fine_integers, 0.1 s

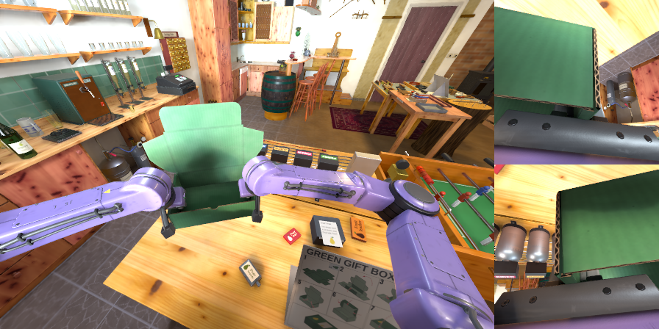R 514 -106 327, 52 0 -86, 0 100 0, 13. L 513 144 322, 48 0 -88, -1 100 0, 13. Base. Camera 135 -17 766, 77 -15 -63, -19 -98 0
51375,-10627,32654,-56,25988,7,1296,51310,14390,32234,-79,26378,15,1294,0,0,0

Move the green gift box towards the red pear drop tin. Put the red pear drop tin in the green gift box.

51292,-10604,32738,-55,25990,5,9,51328,14393,32216,-78,26379,15,0,1,0,-5
